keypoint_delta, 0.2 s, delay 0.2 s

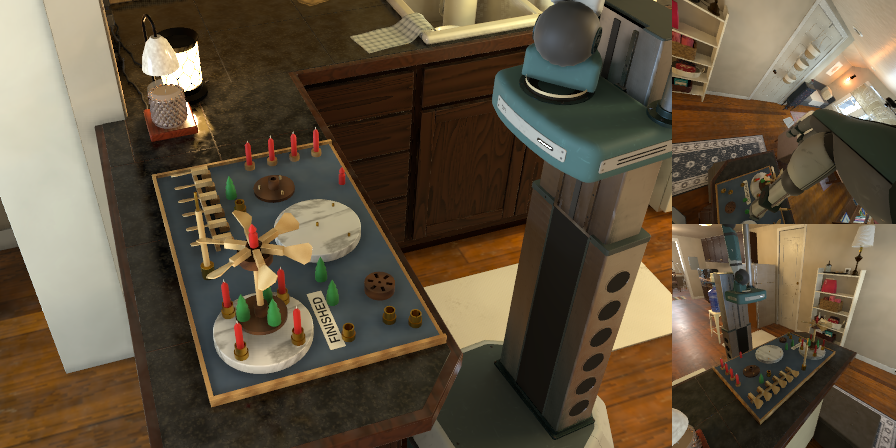R 269 244 1021, 1 100 1, -52 2 -86, 72, tips 15 -12 123, 16 106 124, 6 44 74. Base. Camera 2008, -1 65 76, 100 1 0

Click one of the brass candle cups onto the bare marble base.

R467492448498499495501500504t500502501i500497501m500500499
